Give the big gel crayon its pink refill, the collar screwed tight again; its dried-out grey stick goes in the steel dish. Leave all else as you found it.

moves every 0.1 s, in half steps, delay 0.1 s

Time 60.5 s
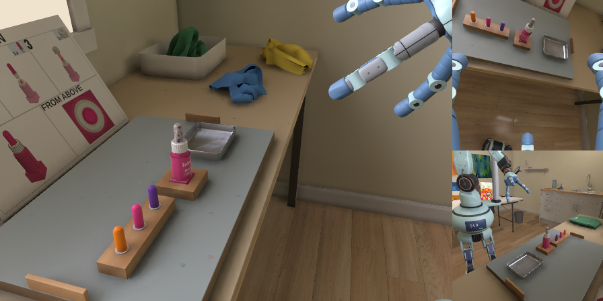C530 R539531361437566541556502583142t500418647i571541647m429541647e628428371

hold
B503503502
B509509507
B515516512
B517517513
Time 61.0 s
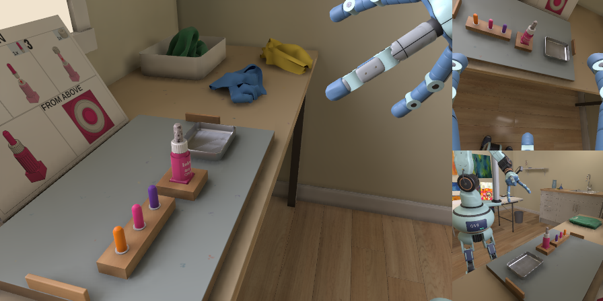C530 R537531359437566540555502584142t500418647i571541647m429541647e625428371

B513512509
hold
hold
hold
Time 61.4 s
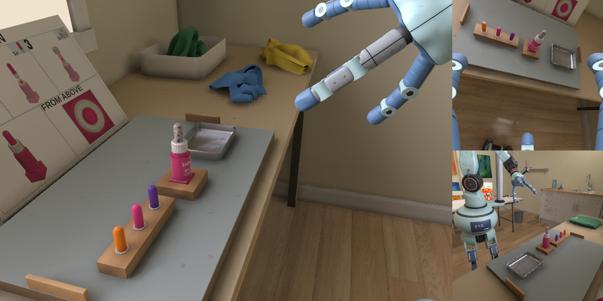C530 R530532356436566539553502585142t500418647i571541647m429541647e618428369

hold
hold
hold
hold
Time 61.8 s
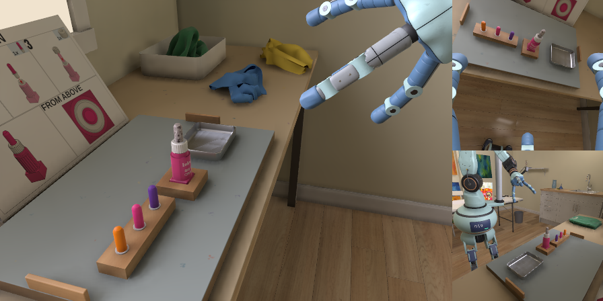C530 R530531356436566539553502585142t500418647i571541647m429541647e619428369

R492500507496510499500t500504500i496498500m504498500
R479500515491520499500t500512500i490494500m510494500
R470500520489528499500i490494500m510494500
R469502522490534501500t500510499i491495499m509495499
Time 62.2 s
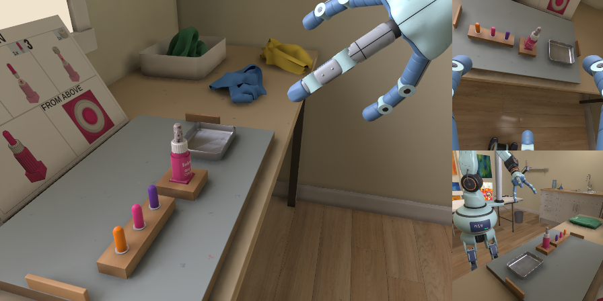C530 R528531358440568542561505579132t500426647i564537647m436537647e617428368

R470502524488536502500t500507500i491495500m509495500
R468502525487534500500t500506500i490495500m510495500
R468504525487534500500t500505500i490494500m510494500
R469506522488536502500t500506500i490494500m510494500
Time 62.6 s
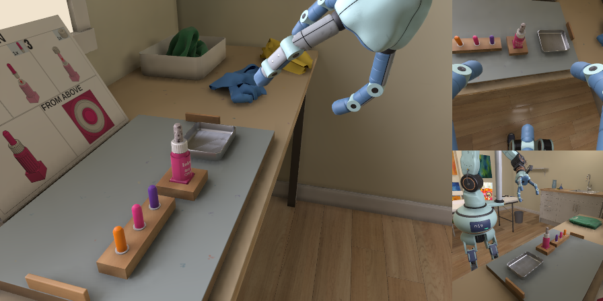C530 R521532364452573549579512560108t500435647i553531647m447531647e609429365

R471506521488536502500t500507500i490494500m510494500
R471508521487534500500t500508500i490494500m510494500
R472510523487534500500t500508500i490494500m510494500
R471510521486534502500t500509500i490494500m510494500
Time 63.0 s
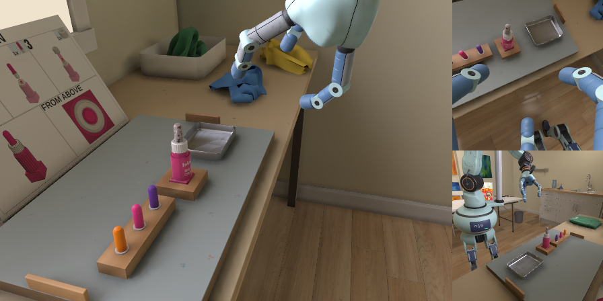C530 R515534369466578553592516535085t500444647i541524647m459524647e601431363

R471510521486534502500t500509500i489494500m511494500
R471512521486534502500t500509500i490494500m510494500
R471514521486534502500t500512500i495497500m505497500
R471514521485534500500t500512500i496498500m504498500
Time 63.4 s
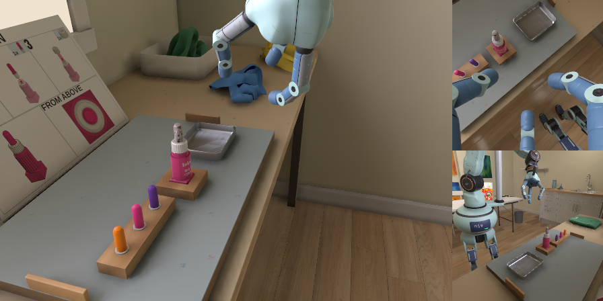C530 R509537373479583551598520508059t500455647i529517647m471517647e592434362

R470514520484534501500t500512500
R469514520484534503500t500507498i488493496m512493496
R469516520484534503500t500504500i499499500m501499500
R469516520484532503500
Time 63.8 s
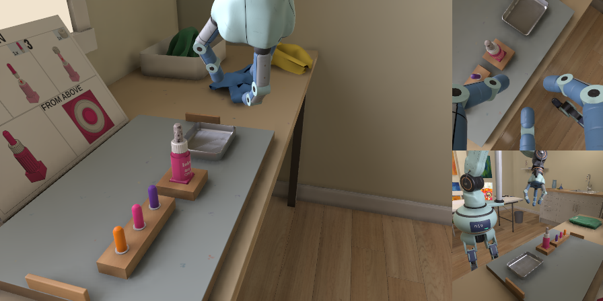C530 R503540378491589545596520480041t500468646i523513645m477513645e583439363

R469516520484532503500t500501501
R467516523482532503500
R465516523482532503500i501501500m499501500
R465514523482532503500
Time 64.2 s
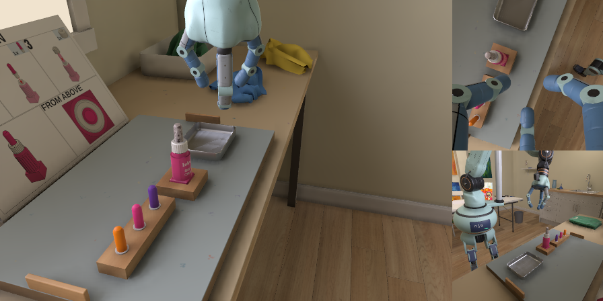C530 R496544382499594534588517455045t500469647i526515647m474515647e575444366

R463514522481532506500
R463514524481532506500
R462514526481532506500
R460514527479532506500
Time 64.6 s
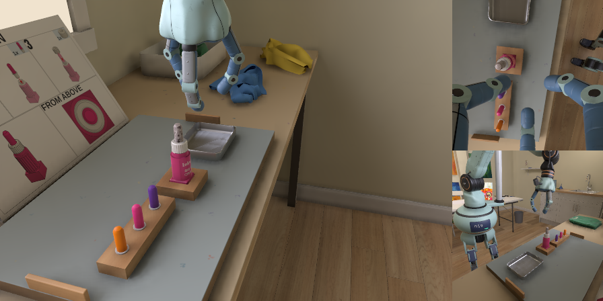C530 R488547386503598520574512433045t500469647i526515647m474515647e568450370

R461514529479530506500
R461514529481528506500
R466512525483526505500
R475510520487524504500
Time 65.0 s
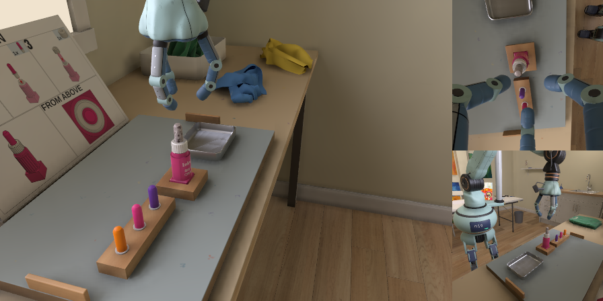C530 R480550392502600505556503417045t500469647i526515647m473515647e561458376

R486506510493532504500
R497502503499548503500
R500498500500576500500
R500500500500598500500
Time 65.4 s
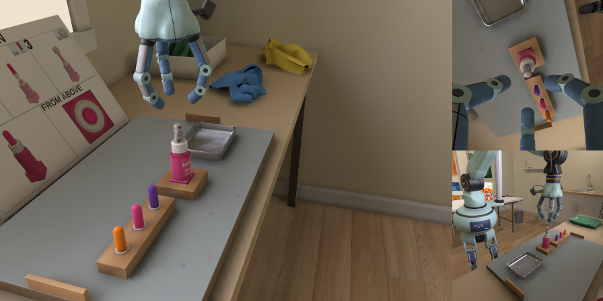C530 R477551394500600500528500404045t500469647i526515647m473515647e559461379

R500500500500608500500
R500500500500612500500
R500500500502610499500
R500500500502610499500
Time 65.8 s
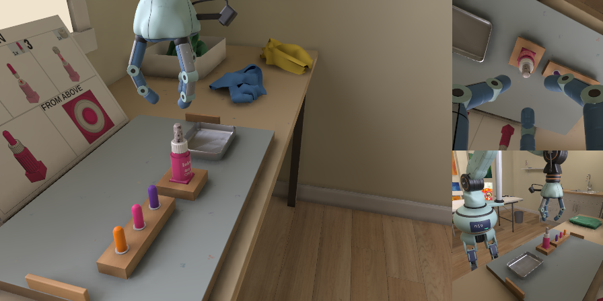C530 R477551394500600500450500414045t500469647i526515647m474515647e559461379

R500500500500610500500
R500500500500612500500
R500500500500610500500
R500500500500610500500
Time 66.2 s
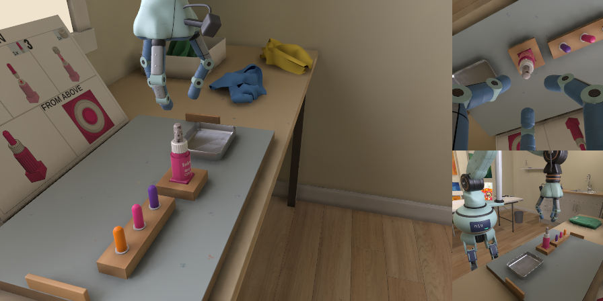C530 R477551394500600500402500478045t500469647i526515647m474515647e559461379

R500500500500610500500
R500500500500612500500
R500500500500612500500
R500500500500606500500
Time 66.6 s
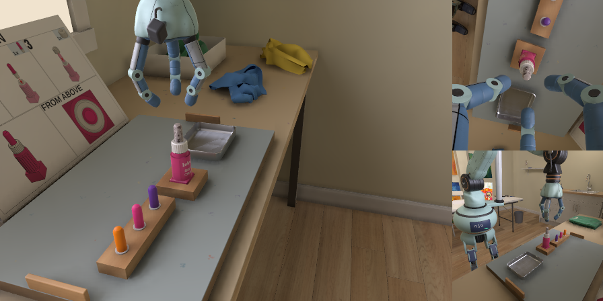C530 R477551394500600500418500558045t500469647i526515647m474515647e559461379

R500500500500586500500
R500500500500560500500
R500500500500532500500
hold
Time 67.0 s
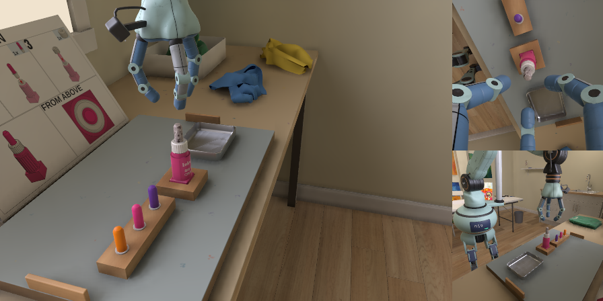C530 R477551394500600500462500593045t500469647i526515647m474515647e559461379

hold
R500510500t500504500i496498500m504498500
R501524502t500509497i489494496m511494496
R501538504t500504500i497498500m503498500
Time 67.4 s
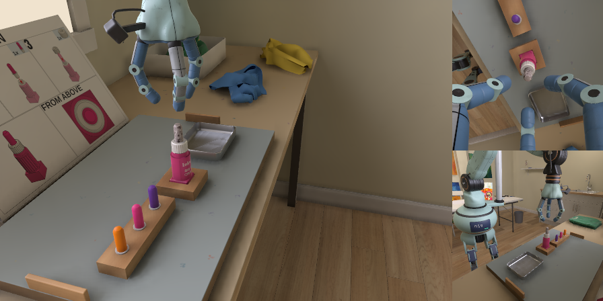C530 R477552394500600500464500593042t500471647i525515647m475515647e559461379

R503548503t500511497i487492495m513492495
R503552501t500498501i502501501m498501501
R500552500t500497501i503502501m497502501
R500550500i507504503m493504503
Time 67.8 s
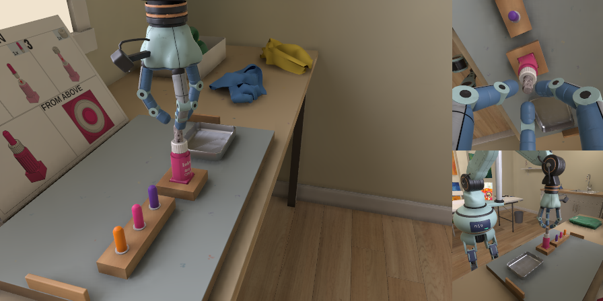C530 R478563395500600500464500593025t500478645i517510644m483510644e556464380

R501548502
R501538502
R502528499
R500514500
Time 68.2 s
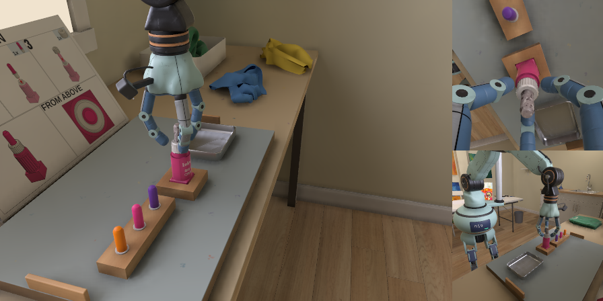C530 R478572395500600500464500593036t500474647i523513647m477513647e553468381

R500504500
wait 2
Rt500505500i495497500m504497500
R500500500500498500500
Rt500505500m505497500
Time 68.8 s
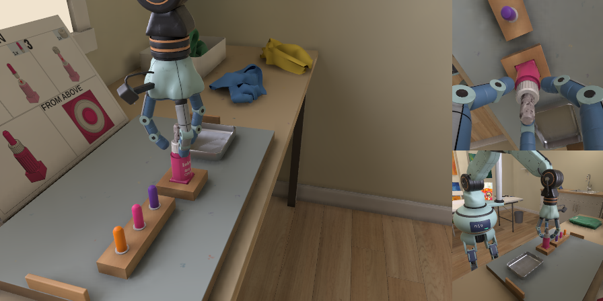C530 R478573395500600500464500593035t500474647i522513647m478513647e553469381

R500500500500498500500t500505500i495497500m505497500
R500500500500496500500t500505500i495497500m505498500
R500500500500496500500t500501500i499500500m502499500
R500500500500488500500t500504498i494497497m506497497
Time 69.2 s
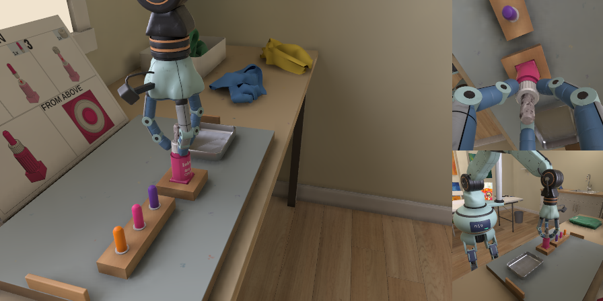C530 R478573395500600500462500592024t500480647i517510647m482510647e553469381

R500500500500476500500t500508496i489494494m511494494
R500500500500466500500t500511495i486491492m515492492
R500498500500458500500
R500498500500446500500
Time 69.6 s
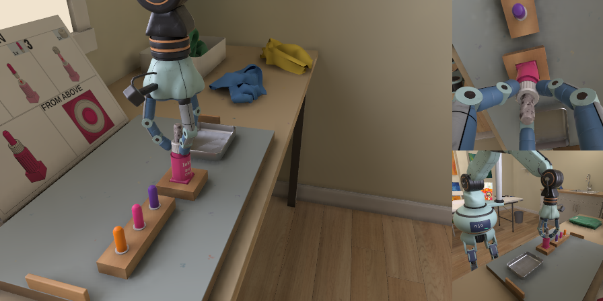C530 R477573395500600500447500585022t500481646i515510646m483508647e553469381

R500498500500436500500i489489493m516496492
R500498500500424500500i491488494
R500498500500416500500m517498493
R500498500500406500500
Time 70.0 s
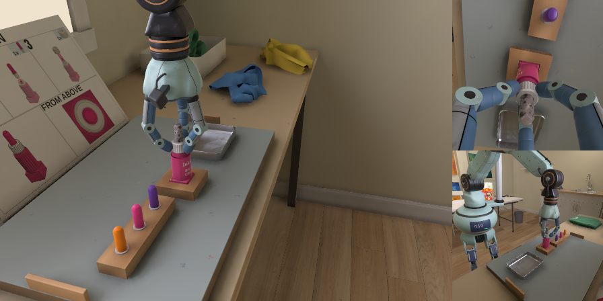C530 R477573395500600500415500552021t500481646i515510646m483507646e553469381

R500498500500400500500i488491493m514494493
R500500500500398500500
R500500500498396501500i486492492m512493493
R500500500498396501500
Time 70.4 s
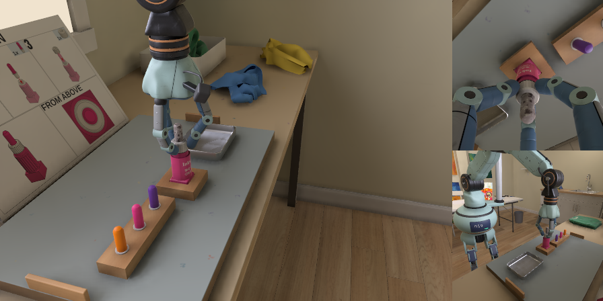C530 R477573395500600500402500483021t500481646i517508647m485510646e553469381

R500500500500398500500
R500498500500398500500
R500498500500398500500
R500500500500396500500
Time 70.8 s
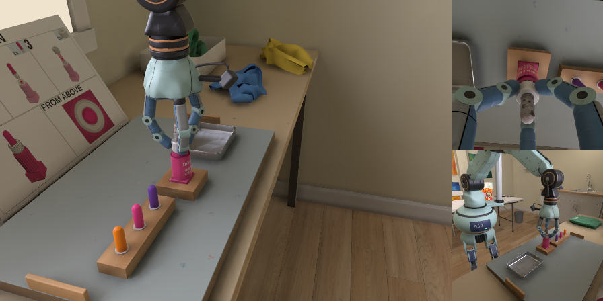C530 R477573395500600500442500419021t500481646i517509646m484509646e553469381

R500500500500398500500
R500500500500398500500
R500500500498396501500
R500500500498396501500
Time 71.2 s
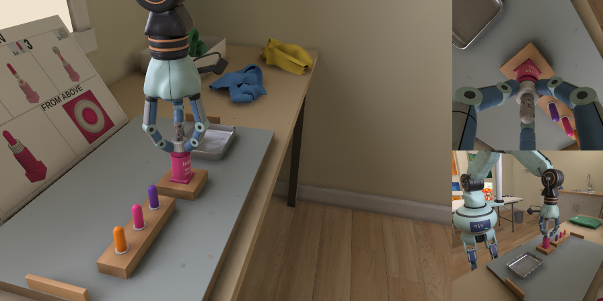C530 R477573395500600500515500401021t500481646i517509646m484509646e553469381

R500500500500400500500i487492493m512493494
R500500500501416502500
R499498498498436501500
R502498499500464500500
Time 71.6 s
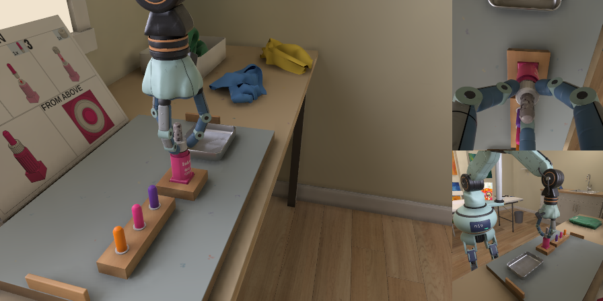C530 R477573395500600500576500435021t500481646i516509646m484509646e553469381

hold
R500500500500498500500
hold
hold
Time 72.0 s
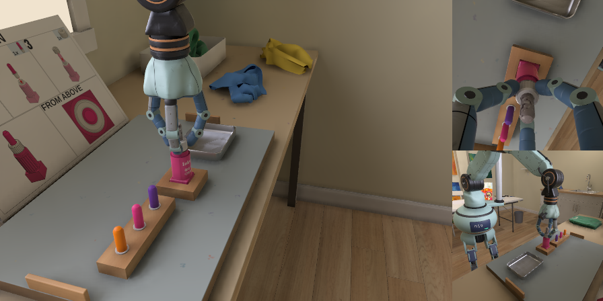C530 R477573395500600500586500448021t500481646i516509646m484509646e553469381

R500500500500502500500t500508496i490494495m509495495
R500500500500508500500t500503499i497498499m503498499
R500500500500530500500t500499500i501501500m499501500
R500500500500556500500t500497500i503501500m497502500
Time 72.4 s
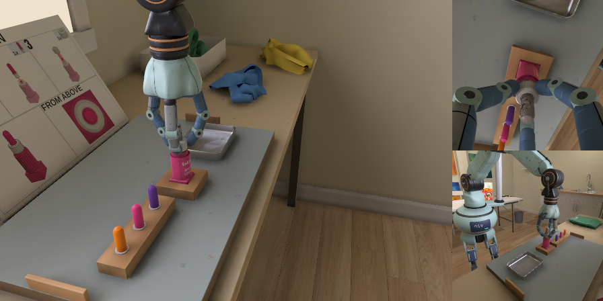C530 R477573395500600500584500446022t500480646i517509646m484509646e553469381

R500500500500580500500t500495500i504502500m496502500
R500500500500596500500t500494500i505503500m494503500
R500500500500602500500t500496500i503503500m496502500
R500500500500604500500
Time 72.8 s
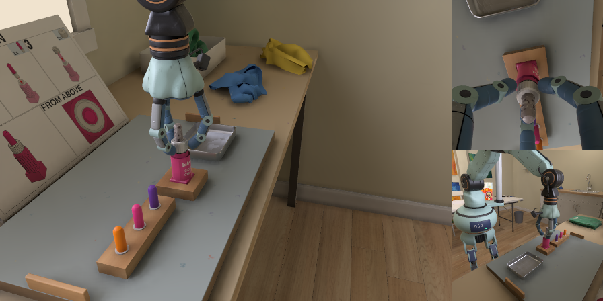C530 R477573395500600500543500410032t500476646i521511647m480511646e553469381

R500500500502604499500
R500500500502604499500
R500500500500604500500
R500500500500604500500
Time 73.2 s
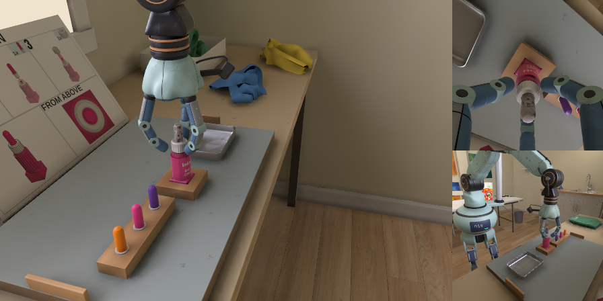C530 R477573395500600501467500405036t500474646i522513647m477513646e553469381

R500498500500604500500
R500500500500604500500
R500500500500604500500
R500500500500604500500
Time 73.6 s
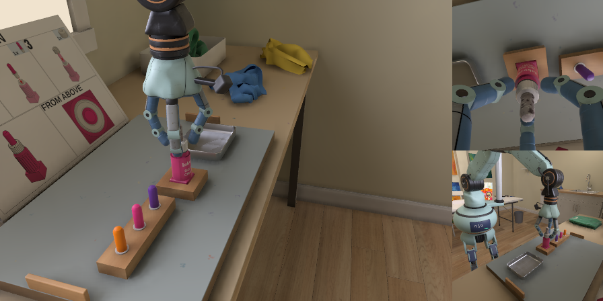C530 R477573395500600500411500455036t500474646i522513647m477513646e553469381

R500500500500604500500
R500500500500604500500
R500500500500604500500
R500500500500604500500
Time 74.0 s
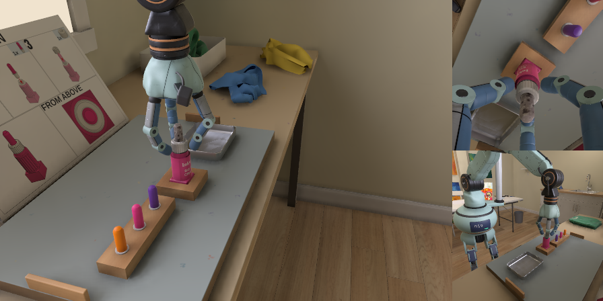C530 R477573395500600500405500531036t500474646i522513647m477513646e553469381

R500500500500604500500
R500500500500604500500
R500500500500604500500
R500500500500604500500
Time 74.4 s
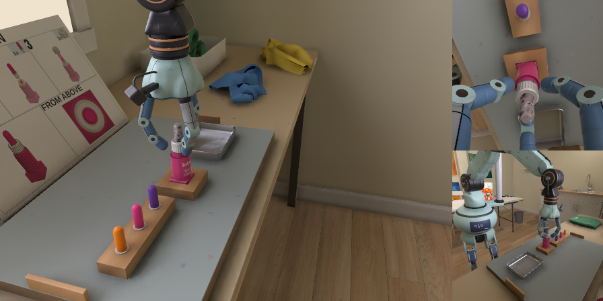C530 R477573395500600500455500589036t500474646i522513647m477513646e553469381

R500500500502604499500
R500500500502604499500
R500500500500604500500
R500500500500604500500
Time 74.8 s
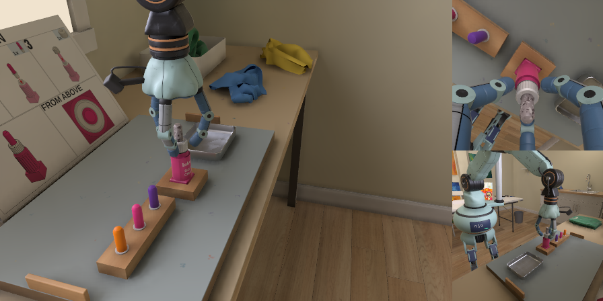C530 R477573395500600500530500595036t500474646i522513647m477513646e553469381

R500500500500606500500
R500500500500600500500
R500500500502586499500
R502500499502564499500
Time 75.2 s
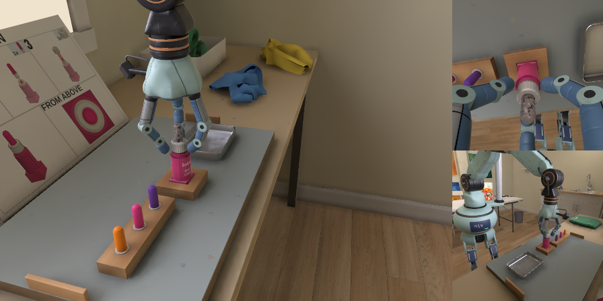C530 R477573395500600499588500547036t500474646i522513647m477513646e553469381

R500500500500536500500
R500500500
hold
hold
